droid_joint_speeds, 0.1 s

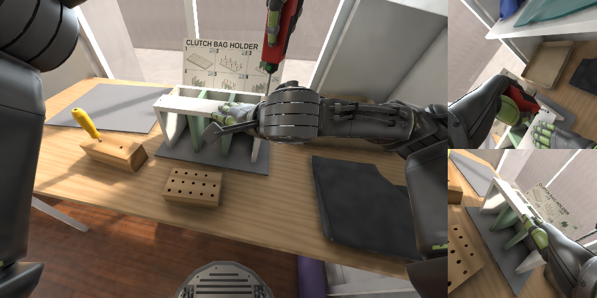R joints 90 32 -72 132 54 -94 76, 411 -29 154, 20 6 -98, 93 30 21, 30, tips 56 104 74, 27 143 97, 5 154 101, -17 145 98, -40 123 85. L joints 126 1 -82 58 103 -81 24, 484 -108 369, 0 1 -100, -77 64 1, 36, tips 17 -20 124, 20 -72 125, 4 -70 125, -12 -66 122, -28 -88 110. Torso joints 286. Base. Head 0 47. Camera 99 0 455, 68 0 -73, 0 -100 0

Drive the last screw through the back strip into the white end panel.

[0.00, 0.00, 0.00, 0.00, 0.00, 0.00, 0.00, 0.84, 0.000, 0.000, 0.000, 0.000, 0.000, 0.000, 0.000, 0.000, 0.000, 0.000, 0.000, 0.000, 0.000, 0.000, 0.000, 0.00, 0.01, 0.01, -0.01, 0.00, -0.01, -0.02, 0.78, 0.013, -0.059, -0.040, 0.000, 0.034, -0.012, 0.002, 0.019, -0.008, 0.002, 0.014, -0.007, 0.000, 0.000, 0.000, 0.000, 0.000, 0.000, 0.00, 0.00, 0.00]
